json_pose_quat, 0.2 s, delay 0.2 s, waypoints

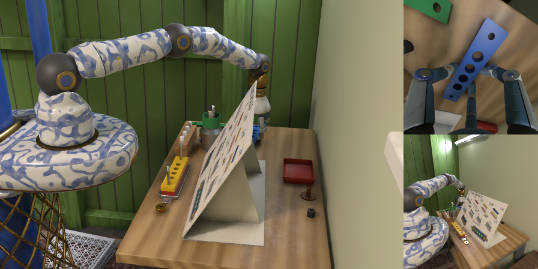R 534 431 14, 0 0 -100, 99 -11 0, 41, tips 0 -34 146, 21 15 145, -21 15 145. Base. Camera 587 -991 669, -15 89 -42, 99 17 0
{"arm": {"position": [0.534, 0.431, 0.014], "rotation": [0.000, -0.745, -0.668, -0.001], "gripper": 0.041, "thumb": [0.000, -0.034, 0.146], "index": [0.021, 0.015, 0.145], "middle": [-0.021, 0.015, 0.145]}, "base": [0.000, 0.000, 0.000]}

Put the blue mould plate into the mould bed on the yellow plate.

{"arm": {"position": [0.534, 0.431, 0.024], "rotation": [-0.002, -0.745, -0.667, -0.002], "gripper": 0.027, "thumb": [0.000, -0.021, 0.143], "index": [0.019, 0.004, 0.142], "middle": [-0.019, 0.005, 0.143]}}
